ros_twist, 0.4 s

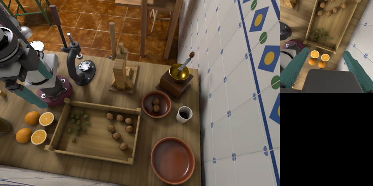R 175 -237 428, 2 -1 -100, -2 -100 1, 80. Camera 395 -472 805, 7 45 -89, 99 -13 1

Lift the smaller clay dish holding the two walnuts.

twist: {linear: {x: 0.200, y: 0.080, z: -0.071}, angular: {x: -0.12, y: -0.22, z: -0.15}}
gripper: {position: 0.080}
